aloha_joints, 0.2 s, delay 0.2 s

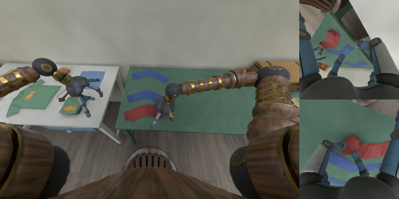R joints 44 85 -112 137 65 -74 38, 450 -87 864, 7 11 -99, 53 84 13, 30, tips 0 -25 179, 146 0 157, 0 25 179, -146 0 157. L joints 90 88 -95 125 106 -71 -54, 497 367 989, 4 -43 -90, -8 90 -43, 51, tips 0 35 179, 146 0 157, 0 -35 179, -146 0 158. Torso joints 314. Base. Head 0 56. Camera 106 2 1546, 56 0 -83, 1 -100 0
[1.575, 1.535, -1.663, 2.175, 1.847, -1.235, -0.949, 0.26, 0.000, 0.035, 0.179, 0.146, 0.000, 0.157, 0.000, -0.035, 0.179, -0.146, 0.000, 0.158, 0.773, 1.477, -1.948, 2.386, 1.142, -1.287, 0.671, 0.15, 0.000, -0.025, 0.179, 0.146, 0.000, 0.157, 0.000, 0.025, 0.179, -0.146, 0.000, 0.157, 0.314, 0.000, 0.000, 0.000, 0.005, 0.979]

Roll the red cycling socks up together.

[1.574, 1.533, -1.666, 2.174, 1.844, -1.234, -0.949, 0.26, 0.000, 0.036, 0.179, 0.146, 0.000, 0.158, 0.000, -0.035, 0.178, -0.146, 0.000, 0.158, 0.814, 1.432, -2.014, 2.386, 1.032, -1.242, 0.672, 0.15, 0.000, -0.025, 0.179, 0.146, 0.000, 0.158, 0.000, 0.024, 0.179, -0.146, 0.000, 0.157, 0.315, 0.000, 0.000, 0.000, 0.005, 0.979]
